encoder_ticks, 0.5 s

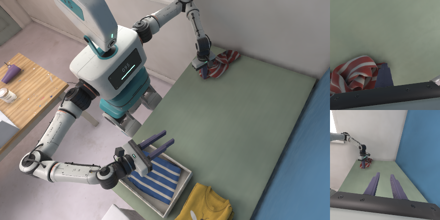R joints 108 72 -107 102 -18 49 -75, 493 -166 294, 24 92 -31, 97 -25 0, 39. L joints 90 79 -105 123 82 -77 -161, 350 350 14, 1 0 -100, -43 -90 0, 0. Torso joints 301. Base. Camera 770 -321 1004, -43 30 -85, 80 57 -20
3278,2870,832,3206,1844,2607,1198,39,3074,2950,852,3446,2977,1170,216,0,301,0,0,2048

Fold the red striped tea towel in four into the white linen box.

3278,2870,832,3207,1844,2607,1198,39,3082,2955,862,3449,2988,1156,211,26,301,0,0,2048
